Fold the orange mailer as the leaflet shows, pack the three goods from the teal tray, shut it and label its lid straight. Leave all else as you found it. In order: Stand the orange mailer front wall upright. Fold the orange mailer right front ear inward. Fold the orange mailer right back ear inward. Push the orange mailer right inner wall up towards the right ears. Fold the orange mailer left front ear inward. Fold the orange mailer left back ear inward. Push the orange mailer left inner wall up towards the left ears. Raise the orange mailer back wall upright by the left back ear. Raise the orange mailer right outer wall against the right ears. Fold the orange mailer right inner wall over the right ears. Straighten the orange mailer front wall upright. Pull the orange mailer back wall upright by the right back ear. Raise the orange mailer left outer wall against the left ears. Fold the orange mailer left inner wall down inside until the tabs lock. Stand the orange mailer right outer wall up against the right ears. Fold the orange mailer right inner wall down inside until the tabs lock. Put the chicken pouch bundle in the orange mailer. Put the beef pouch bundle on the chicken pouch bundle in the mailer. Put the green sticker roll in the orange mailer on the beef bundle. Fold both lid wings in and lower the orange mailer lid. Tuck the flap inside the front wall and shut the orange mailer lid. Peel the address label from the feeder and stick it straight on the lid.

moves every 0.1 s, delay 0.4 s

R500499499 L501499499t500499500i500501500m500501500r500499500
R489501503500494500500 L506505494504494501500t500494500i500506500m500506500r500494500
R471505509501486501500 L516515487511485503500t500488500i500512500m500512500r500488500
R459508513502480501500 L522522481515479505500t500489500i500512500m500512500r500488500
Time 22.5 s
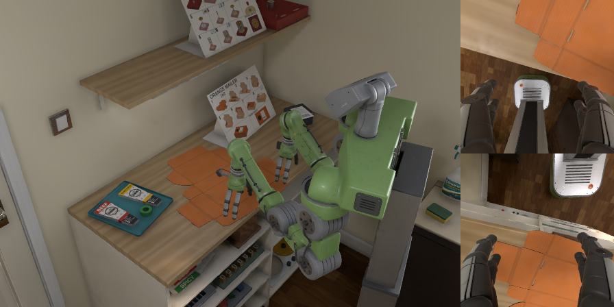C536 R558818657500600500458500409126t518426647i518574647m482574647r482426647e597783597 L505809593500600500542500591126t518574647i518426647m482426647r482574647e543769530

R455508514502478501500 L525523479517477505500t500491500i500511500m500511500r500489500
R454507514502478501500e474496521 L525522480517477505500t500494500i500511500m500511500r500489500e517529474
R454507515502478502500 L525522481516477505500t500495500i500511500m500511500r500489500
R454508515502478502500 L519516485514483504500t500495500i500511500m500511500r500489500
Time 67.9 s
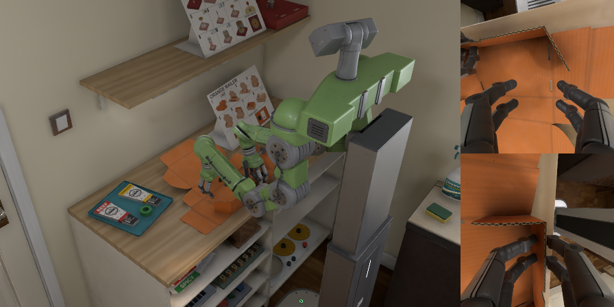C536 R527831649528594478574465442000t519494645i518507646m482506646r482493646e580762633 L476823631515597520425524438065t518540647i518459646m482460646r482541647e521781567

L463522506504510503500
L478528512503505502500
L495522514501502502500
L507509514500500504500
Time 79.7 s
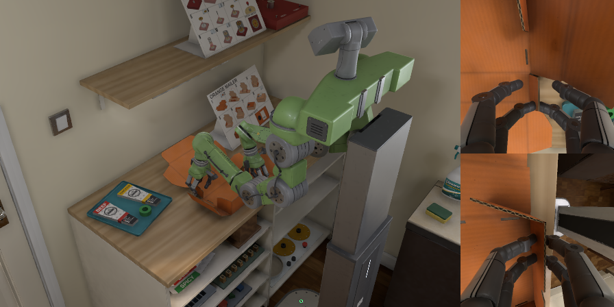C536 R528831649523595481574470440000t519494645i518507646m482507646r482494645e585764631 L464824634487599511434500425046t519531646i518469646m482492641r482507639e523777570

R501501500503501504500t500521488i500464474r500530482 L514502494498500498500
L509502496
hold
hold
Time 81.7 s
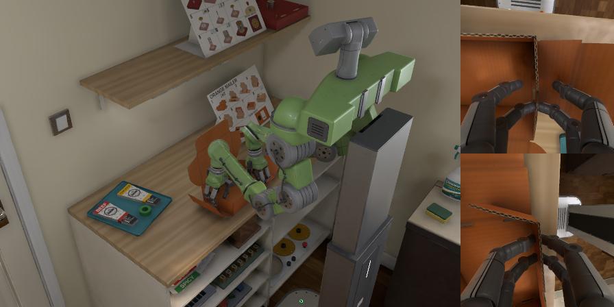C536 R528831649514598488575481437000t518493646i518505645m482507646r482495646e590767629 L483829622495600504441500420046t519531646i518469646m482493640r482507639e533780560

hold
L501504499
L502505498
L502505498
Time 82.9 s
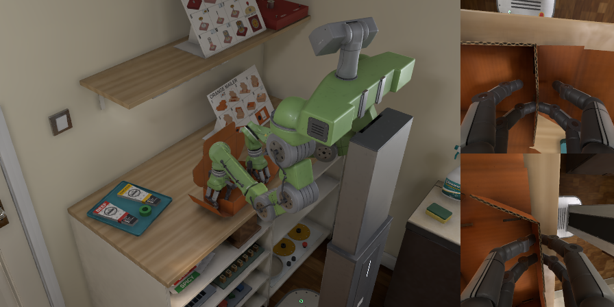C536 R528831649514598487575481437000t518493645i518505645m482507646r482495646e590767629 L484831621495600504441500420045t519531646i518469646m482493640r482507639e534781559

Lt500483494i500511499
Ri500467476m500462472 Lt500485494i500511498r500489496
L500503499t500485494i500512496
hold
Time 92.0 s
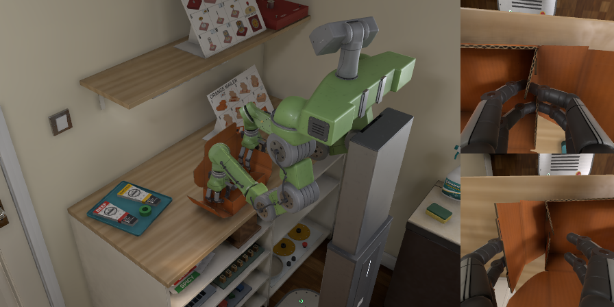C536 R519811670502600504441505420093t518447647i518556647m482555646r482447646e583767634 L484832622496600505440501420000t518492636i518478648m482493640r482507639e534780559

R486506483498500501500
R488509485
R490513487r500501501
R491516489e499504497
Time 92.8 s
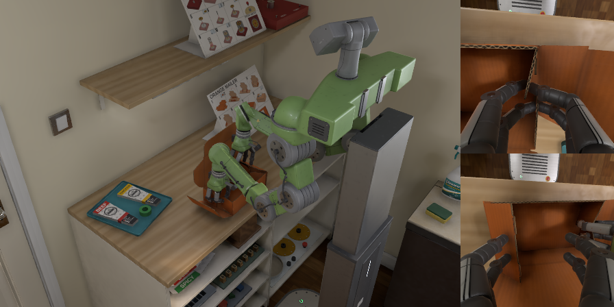C536 R506812653494599492441490420092t518446646i518553646m482554646r482445646e579770632 L484832622496600505441501420000t518492636i518478648m482493640r482507639e534780559

R512472516r500505501e503492505
R514466521e504485506 Le500500500
R515468520t500499500
R513473518r500499500
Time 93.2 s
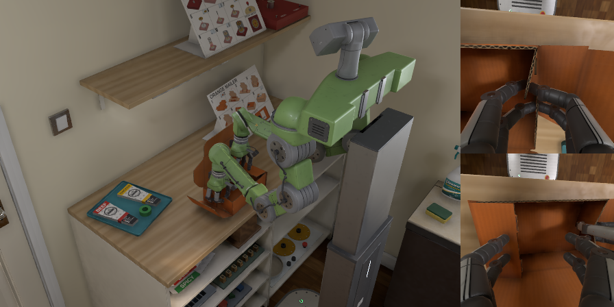C536 R505815652494599492441490420090t518447646i518553647m482554646r482446646e580769632 L484832622496600505440501420000t518492636i518478648m482493640r482507639e534781559

R510478514
R505487508e502485502 Le500503500
R501495503
hold
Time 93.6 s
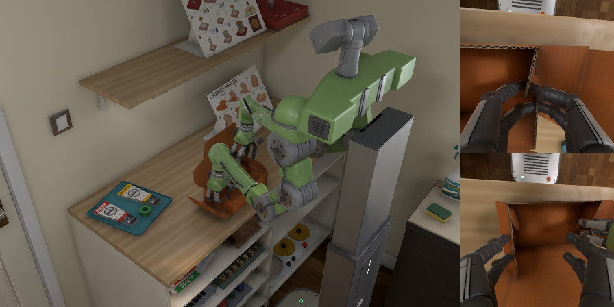C536 R511802660493599491441489420090t518447646i518553647m482554646r482449647e581763635 L484832622496600505441501420000t518492636i518478648m482493640r482507639e534781559

hold
R510505516500500501500t500503500i500497500m500496500r500502499
R520509531499499502500t500509500i500491500m500491500r500507499
R526512538498499503500t500512500i500488500m500487500r500511500
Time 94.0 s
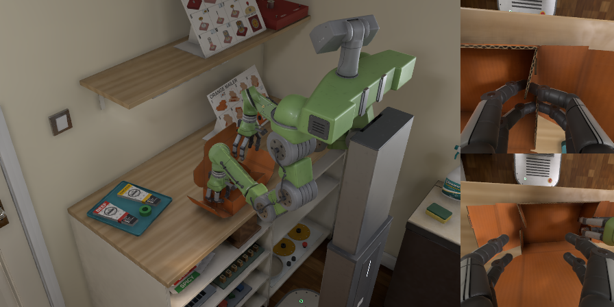C536 R513797663494599491441489420091t518447646i518553647m482553646r482448647e582759635 L484832622496600505440501420000t518492636i518478648m482493640r482507639e534781559

R525513539i500488500m500487500r500513500
R525513538499500502500t500506500i500488500m500488500r500512500
R525513538499499502500t500504500i500490500m500495500r500506500
R525514537499499502500t500505500i500495500m500495500r500505500
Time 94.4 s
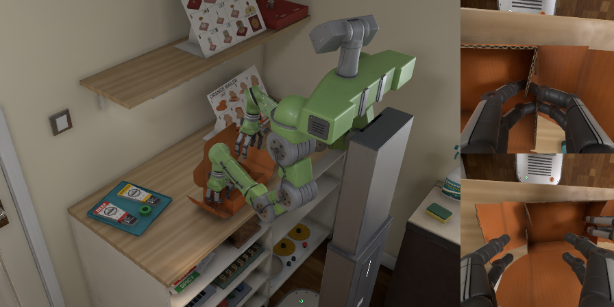C536 R519799671492599490442487420080t518452646i518548646m482548646r482452646e585761637 L484832622496600505440501420000t518492636i518478648m482493640r482507639e534781559

R525516536498498501500t500504500i500496500m500496500r500504500
R525518534497498501500t500505500
R525521531496499502500t500501500i500499500m500499500r500501500
R523529525493502503500t500505499i500492499m500493499r500508499
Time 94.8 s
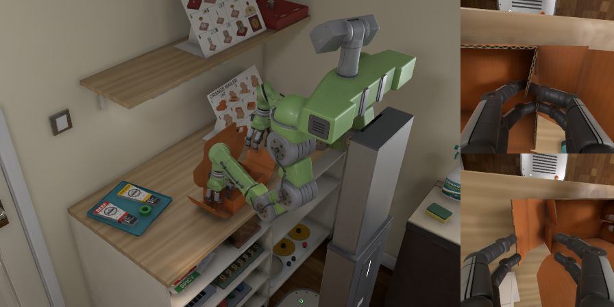C536 R529805687488599487443483419058t518461646i518535647m482536646r482464646e588763642 L484832622496600505440501420000t518492636i518478648m482493640r482507639e534781559

R520533517492503504500t500502500i500499500m500499500r500501500
R508523504494503503500t500504499i500495499m500495499r500505499
R495507491t500500501i500503501m500502501r500497501
R484492480499500502500
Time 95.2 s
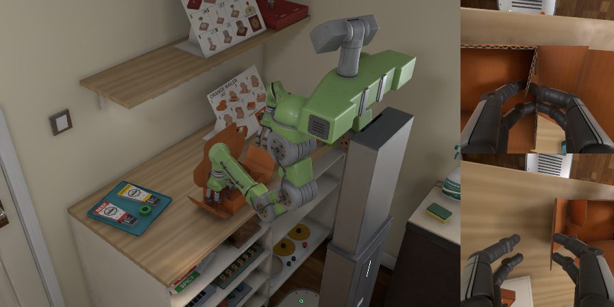C536 R539813701486597481445476420051t518465646i518533647m482533646r482467646e590764650 L484832622496600505440501420000t518492636i518478648m482493640r482507639e534781559

R479485472498500503500
R476485470496500503500r500499500e499497488 Le500503500
R476490469496500503500i500501500m500501500
R476496470496500503500
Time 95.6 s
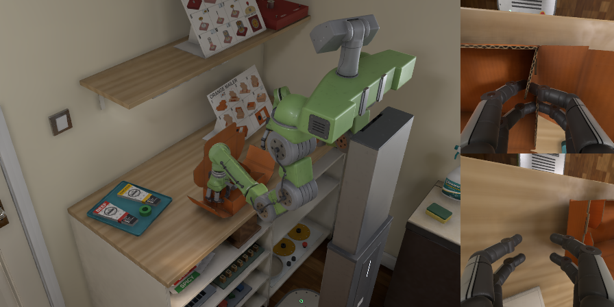C536 R541820701482595474444468424045t518468646i518530647m482530646r482470646e591767650 L484832622496600505440501420000t518492636i518478648m482493640r482507639e534781559

R477501470496500503500
R477509470494500504500i500501499
R477516470493500505500
R480518475
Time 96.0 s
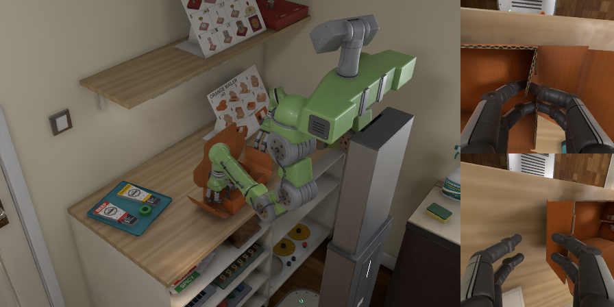C536 R532815688477593470445462425048t518468647i518532647m482531647r482468647e591767645 L484832622496600505440501420000t518492636i518478648m482493640r482507639e534782559

R484517480499500501500
R486515483504500497500
R487514484509500493500m500503501
R490514487514500489500i500499501
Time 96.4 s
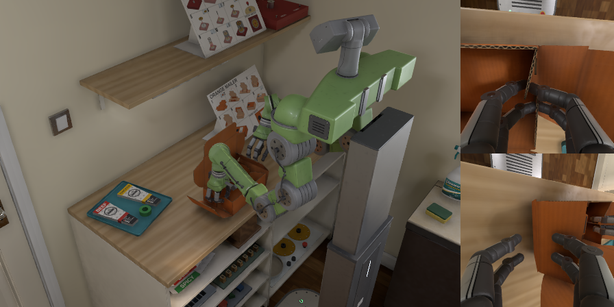C536 R523819676473589463448454429048t518468647i518532646m482531646r482468647e590771641 L484832622496600505440501420000t518492636i518478648m482493640r482507639e534782559

R493514491516500487500
R496514494517500487500
R497514497516500488500i500499500
R498514498513500490500
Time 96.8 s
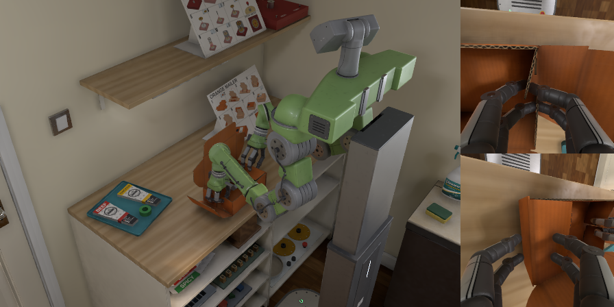C536 R518824669478593470445462425049t518468647i518533646m482532646r482468647e589773637 L484832622495600505440501420000t518492636i518478648m482494640r482507639e534782559

R498512499509500493500m500499500
R499508500505500496500
hold
hold
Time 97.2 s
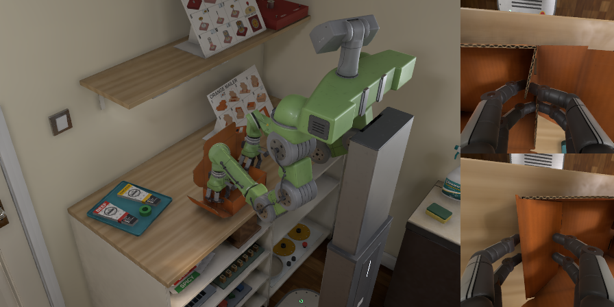C536 R517830667494599492441490420049t518468647i518532647m482533647r482468647e586774634 L484832622495600505440501420000t518492636i518478648m482493640r482507639e534781559

hold
R500502501501500499500t500506500r500505500
R501504502502500499500
R501504502t500501500r500501500
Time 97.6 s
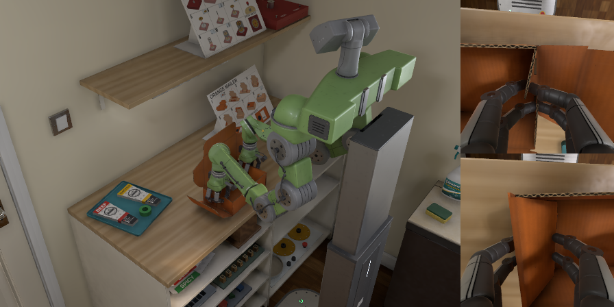C536 R516832667499600498441498419048t518468647i518532646m482533647r482468647e585774633 L484832622496600505440501420000t518492636i518478648m482493640r482507639e534781559

R501504502t500509497i500484496m500484496r500514496
R501504502t500519493i500469490m500469489r500527490
R502504503i500472491m500472491
Rt500520493i500479493m500480493r500527490
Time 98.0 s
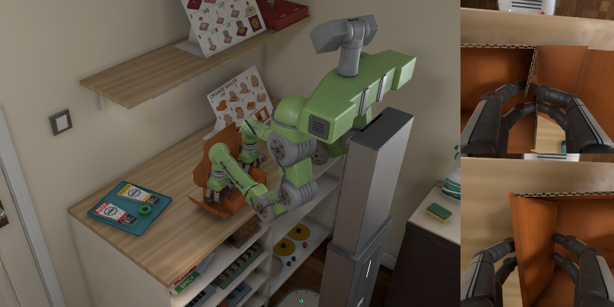C536 R517833667500600500441500419045t518471647i518532646m482533647r482471647e585774633 L484832622496600505440501420000t518492636i518478648m482493640r482507639e534781559

R499501499t500518495i500488497m500489498r500525491
R499500499t500516495i500490497m500491498r500523491
Rt500515494i500488495m500489496r500523490
R499501499t500515493i500485493m500486494r500524489
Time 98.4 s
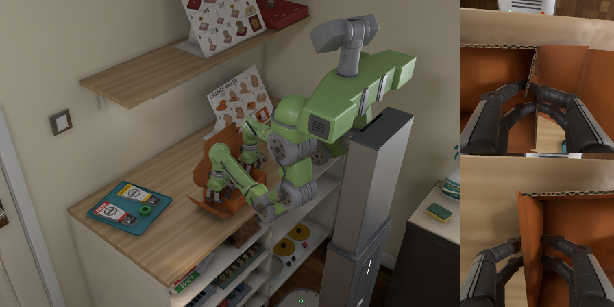C536 R518834669500600500441500420013t518481643i518510641m482510640r482482643e586774633 L484832622496600505440501420000t518492636i518478648m482493640r482507639e534782559

R499502499t500516492i500484492m500485493r500525488
R499501500t500516492i500484492m500485493
R499500500i500485493r500524488
R500500500t500515493i500484492m500485493r500524487
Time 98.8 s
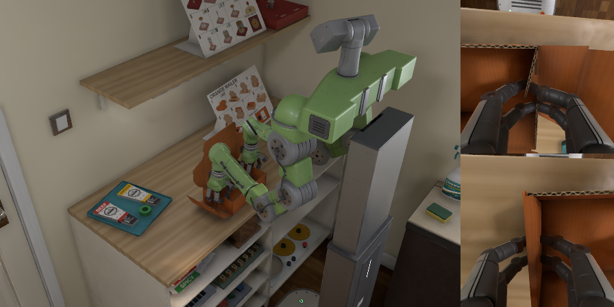C536 R518834670500600500441500420008t518486644i518510642m482510642r482486643e586774634 L484832622495600505440501420000t518492636i518478648m482493640r482507639e534781559

R500500501
R500500501i500483491m500484492
R501500502
hold
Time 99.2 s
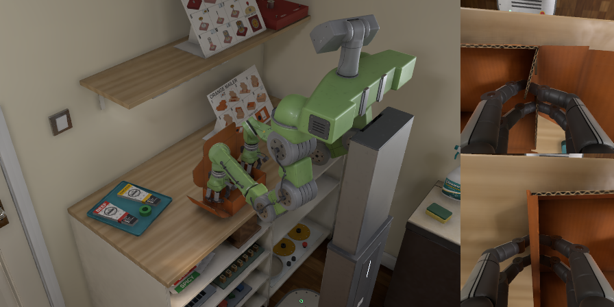C536 R519835670500600500441500420004t518488643i518508641m482508641r482489643e586774634 L484832622496600505440501420000t518492636i518478648m482493640r482507639e533781559

hold
hold
R500504501
R500509501
